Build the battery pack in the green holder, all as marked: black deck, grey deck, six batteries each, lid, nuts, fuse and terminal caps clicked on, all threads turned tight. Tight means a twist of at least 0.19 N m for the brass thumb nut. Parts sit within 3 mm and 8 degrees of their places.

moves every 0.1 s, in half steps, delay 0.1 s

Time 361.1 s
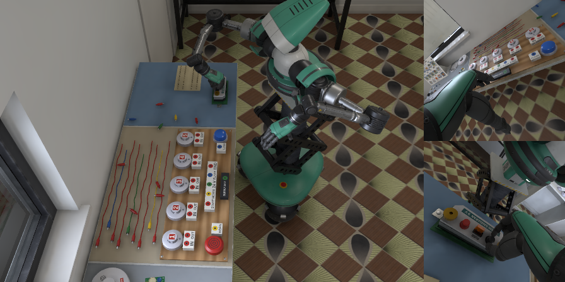C550 R494873656500600502600500496009t517531624i516564625m507545562r490543556l478542551e492822731 L555829526499600499598501521096t515512623i521394624m504394625r487393622l472396602e654816540

Rt498498500m500499509r500498504l501497505
R500494500r500498506l501498505
R500486500m499501504r500499505l500500503
R500476500i499500500r500499505l500500502
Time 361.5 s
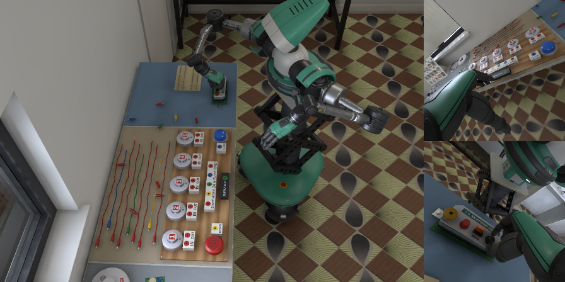C550 R494873656500600502600500496011t516528624i516565625m507543571r490541561l479539556e492821731 L555829526499600499598501521096t515512623i521394624m504394625r487393622l472396602e654816540

R500470500m500500502r500500502l500500502
R500468500m500500502r500500501
R500468500
R502478500
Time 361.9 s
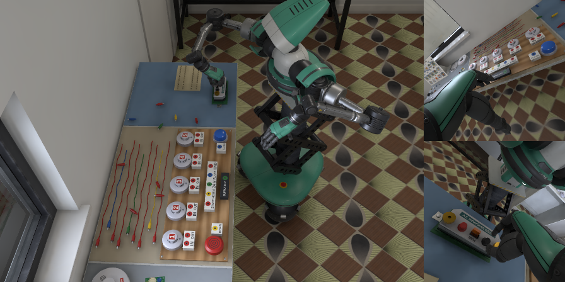C550 R494868656500600502600500496011t515528624i515565625m506543573r490540565l478539559e492820731 L555829526499600499598501521096t515512623i521394624m504394625r487393622l472396602e654816540

R502490500500500498500
R500498500
hold
hold
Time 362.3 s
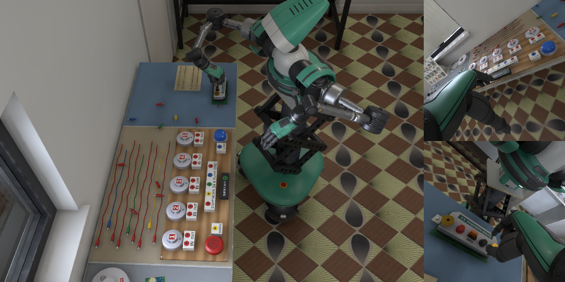C550 R494865656501600502600499496012t515528624i515565625m506544574r490540566l478540559e492820731 L555829526499600499598501521096t515512623i521394624m504394625r487393622l472396602e654816540

Rt509504500i500504501m500500503r500500501
Rt534519495i500532499m499504523r500498510l501499503
R500500500t549538481i503556489m497541550r497518544l498504525
Rt542553464i509564477m495594535r493567551l489534544
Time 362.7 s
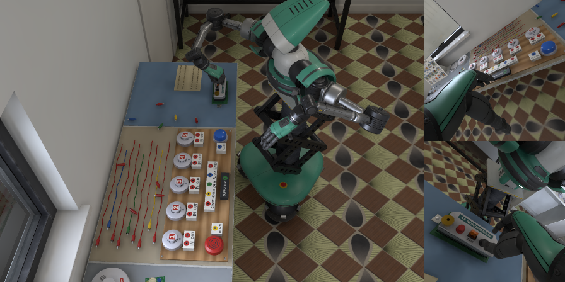C550 R494865656501600502600499496012t537537624i515583626m506544588r491539572l479539561e492820731 L555829526499600499598501521096t515512623i521394624m504394625r487393622l472396602e654816540

Rt510558456i510546474m499599507r492601523l484572531
Rt492543465i509524482r495583494l485577503
Rt492520483i504506494m502525484r499540482l487549485
Rt494505497i499493507m501505496r500510491
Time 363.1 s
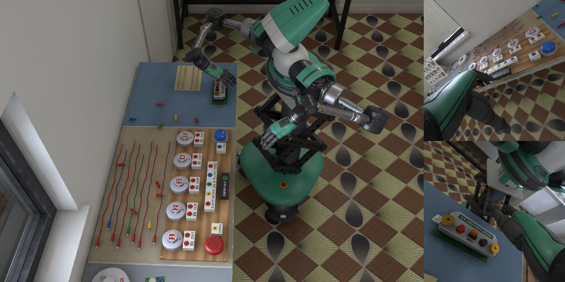C550 R494865656501600502600499496028t562600577i525641600m504645609r482635607l463611596e492820731 L555829526499600499598501521096t515512623i521394624m504394625r487393622l472396602e654816540

Rt497488509i493469522m500468516r501488507l498502498
Rt490474513i490438527m500417509r503439515l503470515
Rt479460509i494421516m502404476r506407486l512431504
Rt467454496i498437504m503431454r506420455l516425474
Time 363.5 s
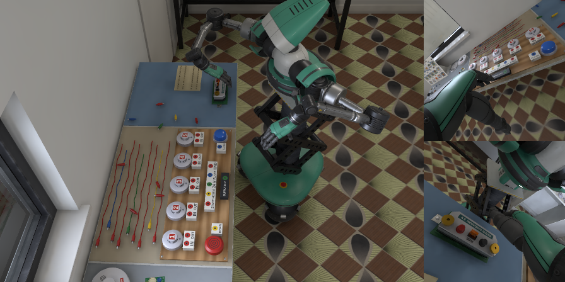C550 R494865656501600502600499496000t552585587i517598626m503590624r485601620l463603600e492820731 L555829526499600499598501521096t515512623i521394624m504394625r487393622l472396602e654816540

Rt474466494m502473463r504461450l511451459
Rt484480494l506485466
Rt494494497m500498493r501499492l503499490
R500500500500502500500t497498498i500498499m500500495r500500497l501500495
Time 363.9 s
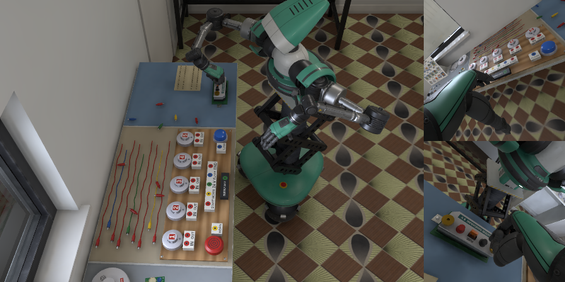C550 R494865656501600502600499496000t523546582i517549625m506543580r490540569l477538563e492820731 L555829526499600499598501521096t515512623i521394624m504394625r487393622l472396602e654816540

R498500509502514491500m501500495r500500498e507496511
R496502519504530481500m500501498
R493504532503548468500
R491508539499558463500
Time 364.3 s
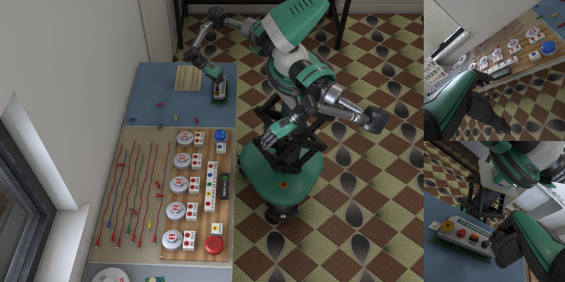C550 R494865658510599502598490481000t521545580i517548624m506544574r490540566l478539560e494819733 L555829526499600499598501521096t515512623i521394624m504394625r487393622l472396602e654816540

R491506539495554464500
R493504532495544470500
R496502519496526483500
R499500506499510494500
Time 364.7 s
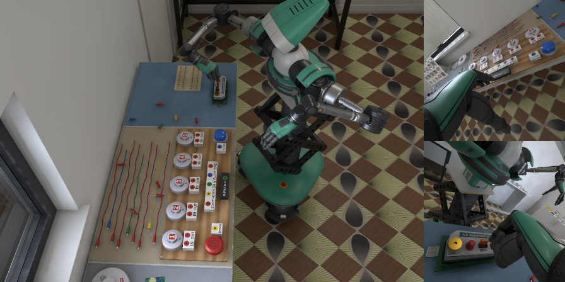C550 R493866665533594492580468449000t521545580i517548624m506544574r490540566l478539560e502822744 L555829526499600499598501521096t515512623i521394624m504394625r487393622l472396602e654816540

hold
hold
R504498499502488508500
R508496500504476517500
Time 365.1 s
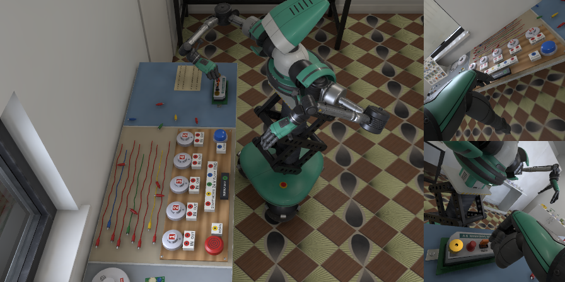C550 R493866665533594492579468448000t521545580i517548624m506544574r490540566l478539560e504822745 L555829526499600499598501521096t515512623i521394624m504394625r487393622l472396602e654816540

R512492497506468523500
R512492497504464526500
R512492497502462526500e486486485
R510492500500464527500
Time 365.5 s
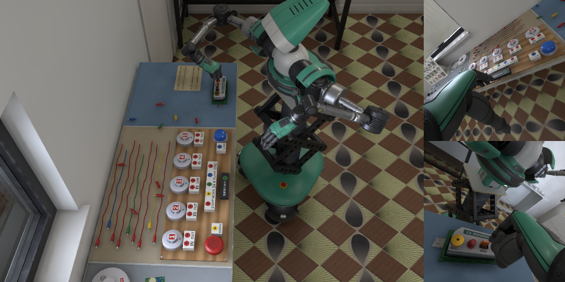C550 R495865665518598501593483468000t521545580i517548624m506544574r490540566l478539560e501821742 L555829526499600499598501521096t515512623i521394624m504394625r487393622l472396602e654816540

R510492500500466525500
R510496500499470521500
R506496501499482513500
hold
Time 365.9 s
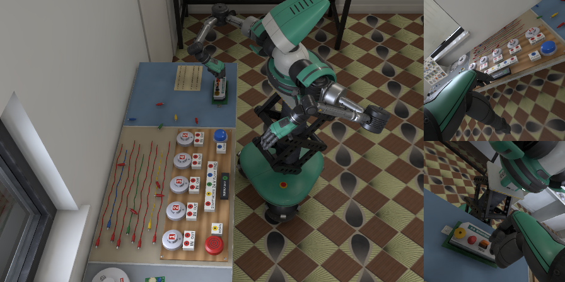C550 R496864665501600502600499491000t521545580i517548624m506544574r490540566l478539560e499819740 L555829526499600499598501521096t515512623i521394624m504394625r487393622l472396602e655816541

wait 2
Rt500500502i499503501
Rt499498518i498517504
Rt497481538i497537504
R500500500t495457541i498549500l501500500
